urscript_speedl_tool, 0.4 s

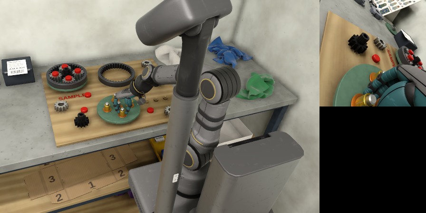R -72 758 884, 0 100 0, -95 0 32, 15, tips 13 25 105, 20 53 106, 5 52 106. Base. Camera 814, 6 63 77, 100 -10 0

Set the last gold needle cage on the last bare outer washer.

speedl(in_tool([0.000, 0.000, 0.000, 0.00, 0.00, 0.00]), a=5)
rq_move(189)
set_thumb([-0.001, -0.018, 0.003])
set_index([0.000, 0.017, 0.002])
set_middle([0.000, 0.016, 0.003])
set_base([0.000, 0.000, 0.000])
